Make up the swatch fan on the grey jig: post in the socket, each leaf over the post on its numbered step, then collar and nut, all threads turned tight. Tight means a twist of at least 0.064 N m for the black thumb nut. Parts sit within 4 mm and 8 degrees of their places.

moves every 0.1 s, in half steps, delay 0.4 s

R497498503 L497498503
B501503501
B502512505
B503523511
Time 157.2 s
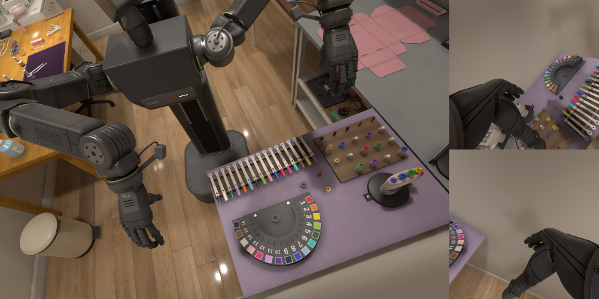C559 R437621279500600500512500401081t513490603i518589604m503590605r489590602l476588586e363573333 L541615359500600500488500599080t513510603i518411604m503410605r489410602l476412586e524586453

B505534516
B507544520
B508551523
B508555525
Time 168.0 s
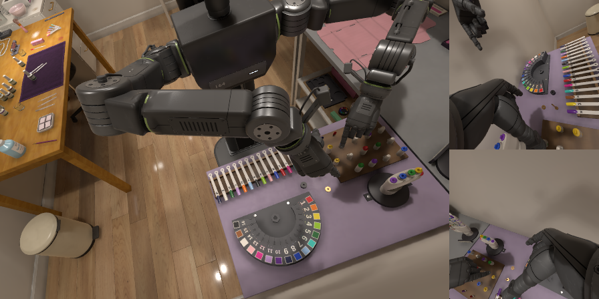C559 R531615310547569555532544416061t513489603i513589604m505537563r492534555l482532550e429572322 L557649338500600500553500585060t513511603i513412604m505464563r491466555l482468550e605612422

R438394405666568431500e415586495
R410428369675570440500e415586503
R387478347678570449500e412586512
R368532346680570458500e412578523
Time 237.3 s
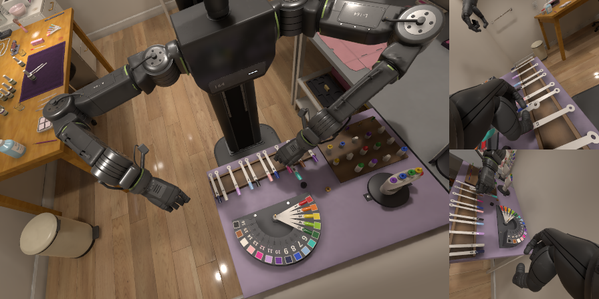C559 R435649299500600500591500458010t515523591i515556591m505537562r492534555l482532550e359610357 L513684334493598516587498550000t514471590i515453592m505463559r492466552l482467547e590610376

L477500374496466499500
L480502392496470499500
L485506414496476499500
L492512444
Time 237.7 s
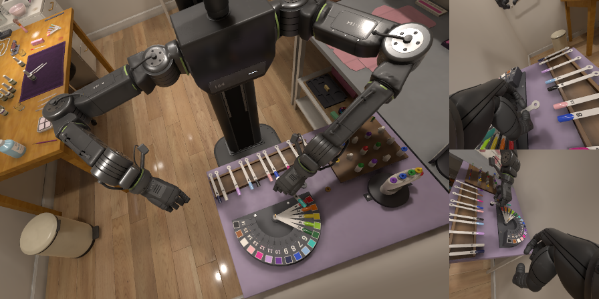C559 R435649299500600500591500458010t515523591i515556591m505537562r492534555l482532550e359610357 L509684313491598515576498565000t514471590i515453592m505463559r492466552l482467547e583611367

L497518472498492500500
L500516492
hold
L501502502498500500500
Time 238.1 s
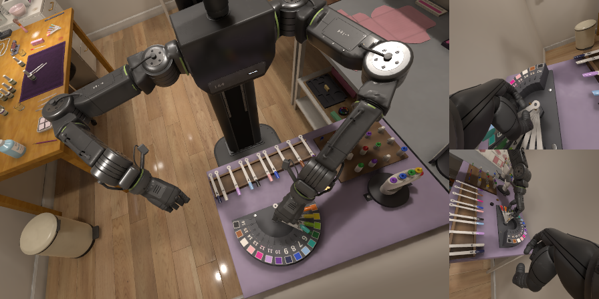C559 R435649299500600500591500458010t515523591i515556591m505537562r492534555l482532550e359610357 L505684291488599512562498579000t514471590i515453592m505463559r492466552l482467547e570614356

hold
hold
L501500502
L501502502t501498499
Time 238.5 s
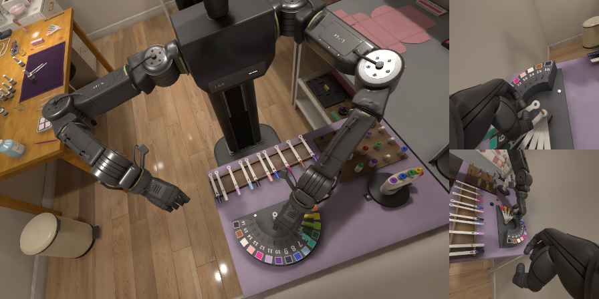C559 R435649299500600500591500458010t515523591i515556591m505537562r492534555l482532550e359610357 L505686289488599511560498580000t514471590i515453592m505463559r492466552l482467547e568615356

L501504502
L501506502
L501506502
L501506504
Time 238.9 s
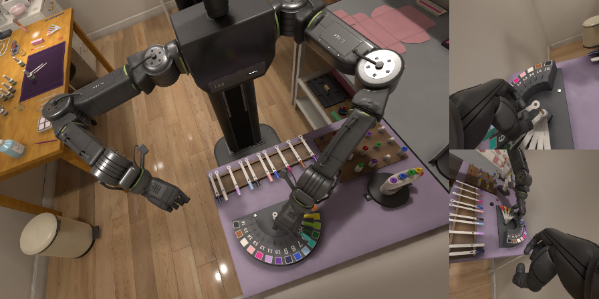C559 R435649299500600500591500458010t515523591i515556591m505537562r492534555l482532550e359610357 L505687289489599511560498580000t514471590i515453592m505464559r492466552l482467547e568615356

hold
hold
L501500502
hold
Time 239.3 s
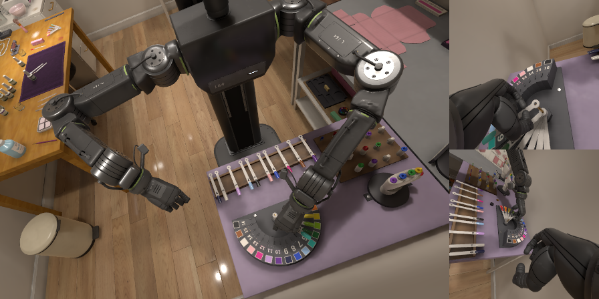C559 R435649299500600500591500458010t515523591i515556591m505537562r492534555l482532550e359610357 L505688289489599511560498580000t515471590i515453592m505463559r492466552l482467547e568616356

hold
L501504502498500500500
L501510502497502497500e493494496
L501520504493502494500e489498493
L500526502492504492500e489502495
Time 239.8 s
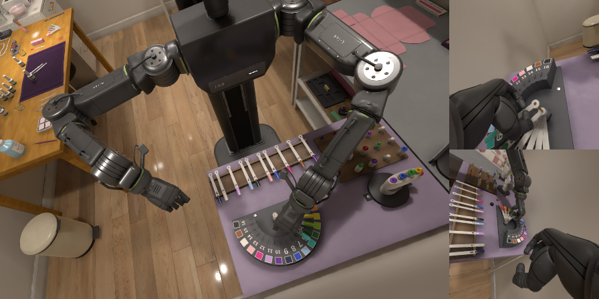C559 R435649299500600500591500458010t515523591i515556591m505537562r492534555l482532550e359610357 L505688289489599511560498580000t515471590i515453592m505464559r492466552l482467547e568616356

L499526504492504492500e487508493
L501520502493502494500e491504496
L501512502
hold
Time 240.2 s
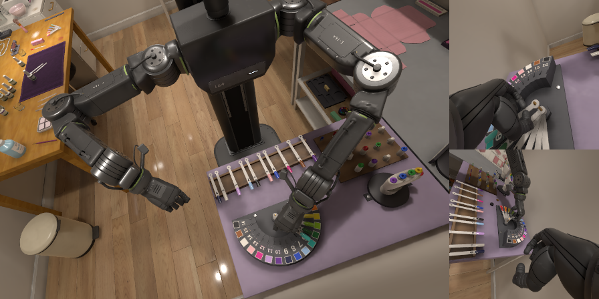C559 R435649299500600500591500458010t515523591i515556591m505537562r492534555l482532550e359610357 L505690289490599509561499579000t515471590i515453592m505464559r492466552l482467547e567616355

hold
hold
hold
L501502502500502502500
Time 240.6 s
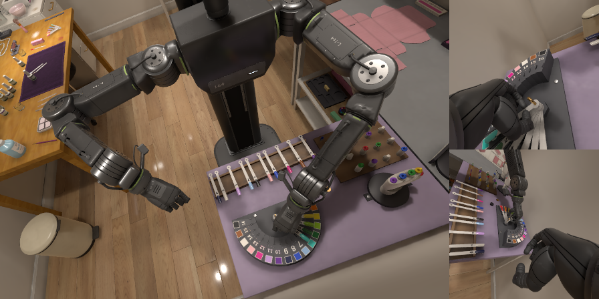C559 R435649299500600500591500458010t515523591i515556591m505537562r492534555l482532550e359610357 L505694289494600505562499579000t515471590i515453592m505464559r492466552l482467547e566616354

L501504502
L501504502500500502500
hold
hold
hold
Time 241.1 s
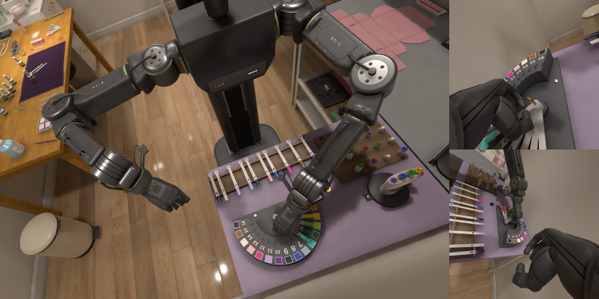C559 R435649299500600500591500458010t515523591i515556591m505537562r492534555l482532550e359610357 L505695289494600505562500578000t515471590i515453592m505464559r492466552l482467547e566617355

Lt500499500i500501500
Lt499500500i500501500
Lt500501500i500499500
Lt500502500i500498500
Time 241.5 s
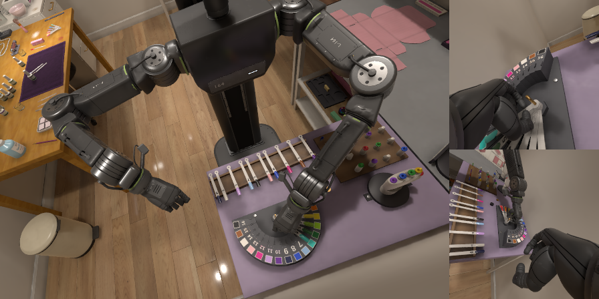C559 R435649299500600500591500458010t515523591i515556591m505537562r492534555l482532550e359610357 L505696289493600505562500578000t515471590i515453592m505464559r492466552l482467547e566618355

Lt500503500i499496500
Li499495500m500500502r500500502l500500501
L501500504
Lm500500502l500500501
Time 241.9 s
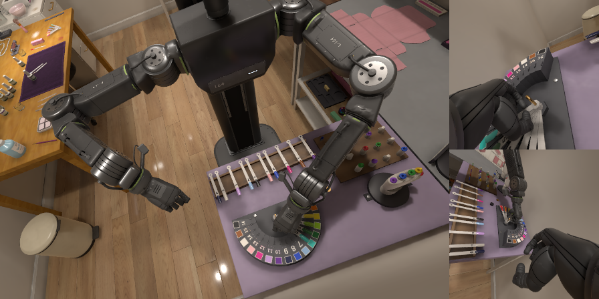C559 R435649299500600500591500458010t515523591i515556591m505537562r492534555l482532550e359610357 L505695288493600505562500578001t514472591i515452592m505464559r492466552l482467547e566618355

L501492504m500500502r500500502l500500501
L501482502l500500501
L501460504
L498434508500502500500l501500501
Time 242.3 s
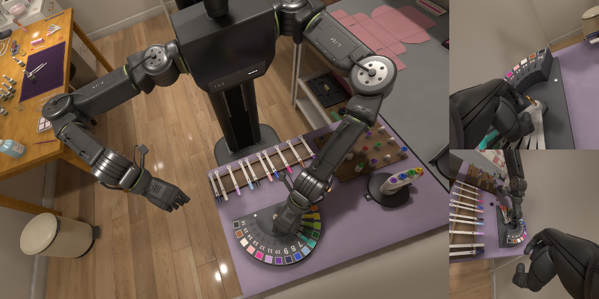C559 R435649299500600500591500458010t515523591i515556591m505537562r492534555l482532550e359610357 L505696289493600505562500578006t514474590i515448592m505464560r492466554l482467548e566618355

L483430533501510502500
L461454572503522503500e518464509
L441484611505532503500e514478508
L429502630505538503500e509486506
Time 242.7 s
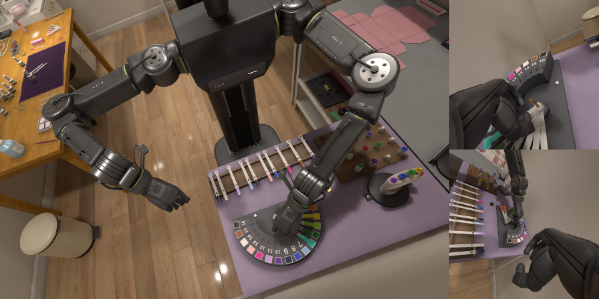C559 R435649299500600500591500458010t515523591i515556591m505537562r492534555l482532550e359610357 L505692289493600505562500578006t514474591i515447592m505464562r492466556l482467549e567616355

L423508639507542504500e500498500
L422510641507542504500e493504494
L422510641507542504500e484506490
L423510639507542504500e477510486
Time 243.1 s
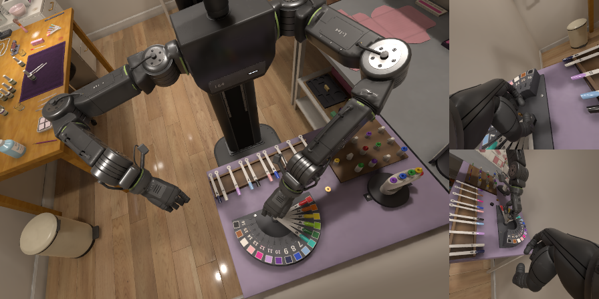C559 R435649299500600500591500458010t515523591i515556591m505537562r492534555l482532550e359610357 L496684304493599508574500567006t514474591i515447592m505464562r492466556l482467550e570609357

Re499502498 L433522623507536504500e471522484
L448542596505528503500
L468552562503518503500
L485548533
